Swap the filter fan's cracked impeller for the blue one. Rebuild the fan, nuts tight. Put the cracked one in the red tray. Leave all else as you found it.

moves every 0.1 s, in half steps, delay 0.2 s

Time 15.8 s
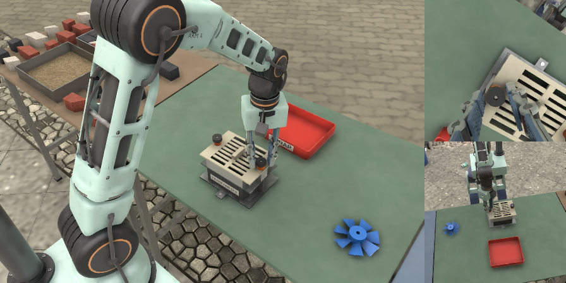C543 R520670415500600500400500501035e474549361

R500500500497618501500
R500500500498618499500
R499500502500620500500
R500500500500620500500
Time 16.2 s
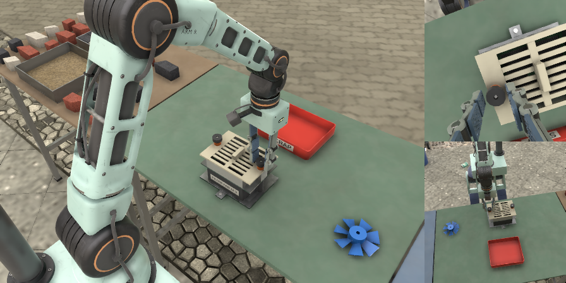C543 R520670415500600500438500579035e471549364

R500500500500620500500
R500500500500618500500
R500500500500618500500
R500500500498620499500
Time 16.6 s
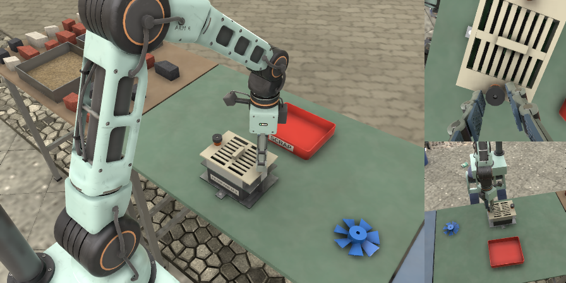C543 R520670415500600500524500597035e468549367

R500500500498620499500
R500500500500620500500
R500500500500620500500
R500500500500618500500
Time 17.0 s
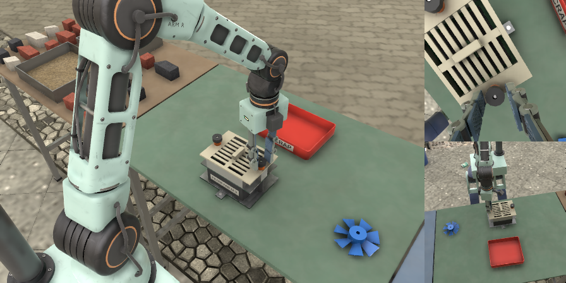C543 R520670415500600500591500543035e465549370

R499500502500620500500
R500500500500616500500
R500500500498578499500
R500500500498532499500
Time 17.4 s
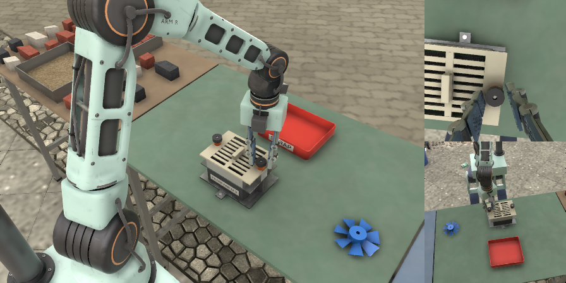C543 R520670415500600500589500455035e462550373

R500500500500506500500
hold
R500500500500500500482
hold
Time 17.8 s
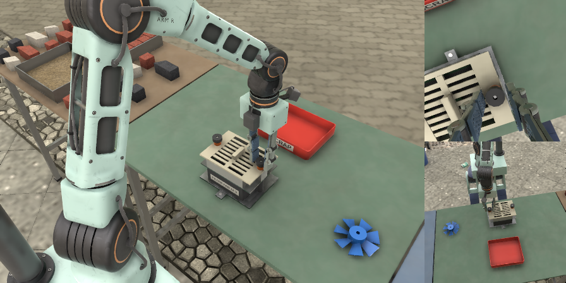C543 R520670415500600500568500427035e461550375

hold
hold
hold
hold
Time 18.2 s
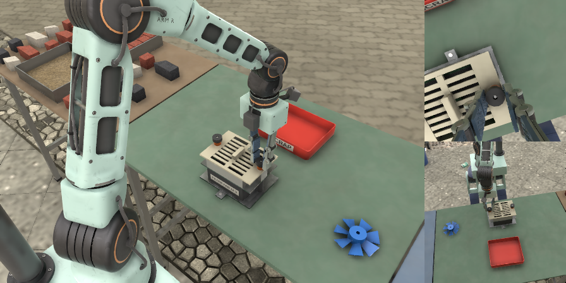C543 R520670415500600500568500427027e461550375

R500498500500496500500
R500498500500458500500
R500500500500412500500
R500500500500388500500
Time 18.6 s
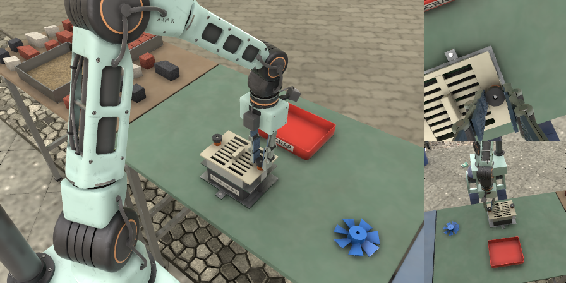C543 R520670415500600500569500428026e461550374

R500500500500380500500
R500500500502380501500
R500500500502380501500
R500500500500380500500
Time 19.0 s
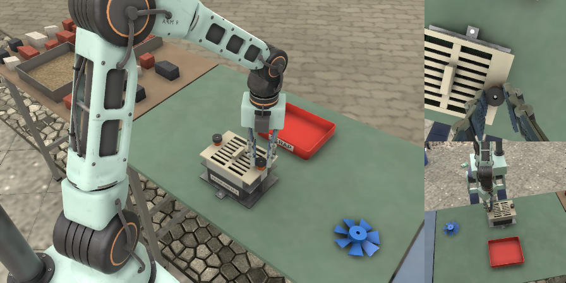C543 R520670415500600500600500495026e464550372

R501500498500380500500
R501500498502382501500
R501500498502380501500
R500500500500380500500
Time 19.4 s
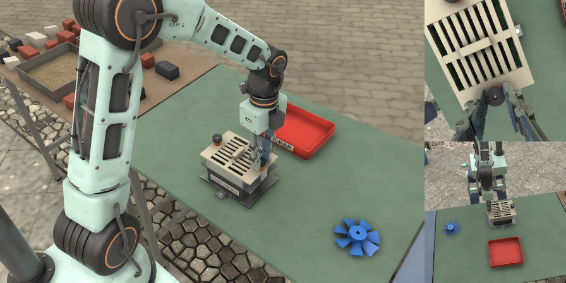C543 R520670415500600500567500575026e466549368

R500500500500380500500
R501500498500380500500
R501500498502380501500
R501500498502382501500
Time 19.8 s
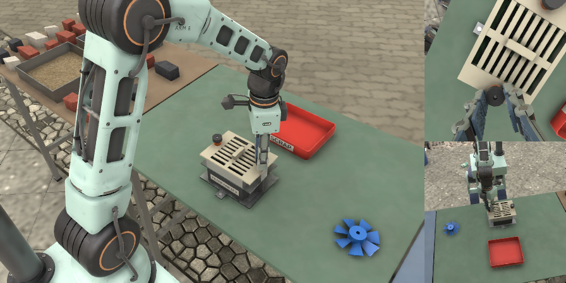C543 R520669415500600500483500599026e469549366

R501500498502380501500
R501500498500380500500
R501500498500380500500
R501500498500380500500
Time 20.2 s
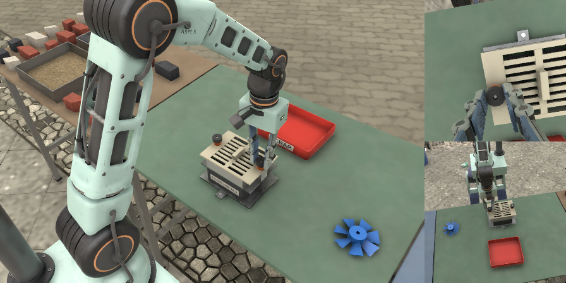C543 R520669415500600500412500548026e472549363

R501500498500380500500
R501500498500380500500
R501500498500380500500e520504482
R501500498500380500500
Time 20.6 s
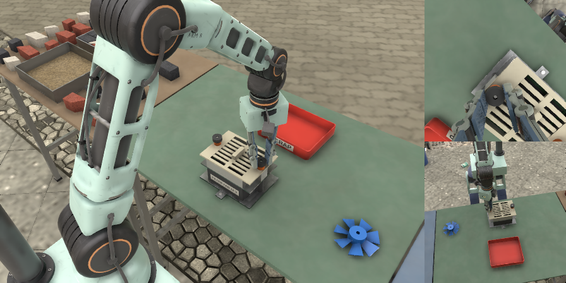C543 R520669415500600500408500462026e474549360

R501500498500380500500
R501500498500380500500
R501500498500380500500
R501500498500380500500
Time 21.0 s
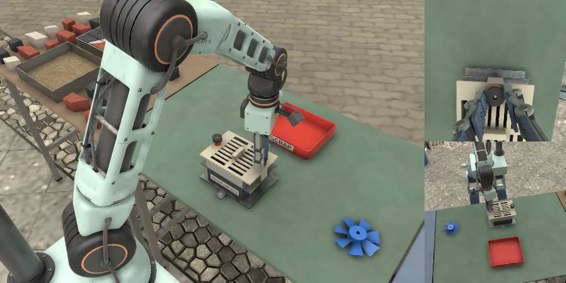C543 R520669415500600500473500404026e478550357

R501500498502384501500
R501500498500422500500
R501500498500468500500
hold
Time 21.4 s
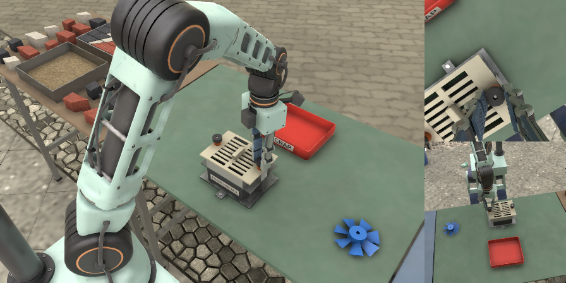C543 R520669416500600500557500418026e482551353

hold
R501500498499500502510
R501500498499500502508
hold
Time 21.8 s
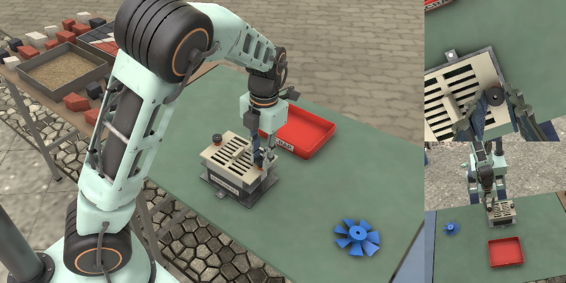C543 R520669416501600500569499427026e483551353

hold
R501500498502502501500
hold
R500500500500504500500
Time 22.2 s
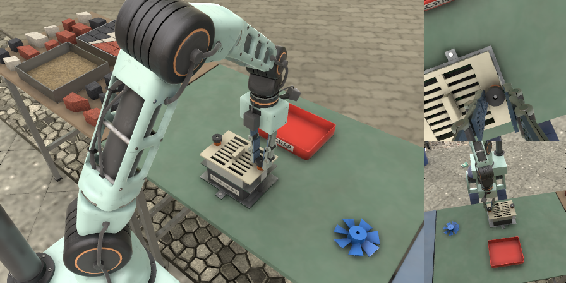C543 R520669415500600499569499428030e483551353

R500500500500540500500
R500500500500588500500
R497500501498614499500
R499500502498620499500
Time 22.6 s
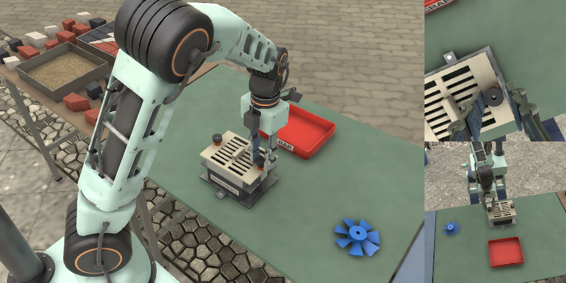C543 R521669415500600500559500419035e482551353

R499500502500620500500
R500500500500620500500
R500500500500620500500
R500500500500620500500
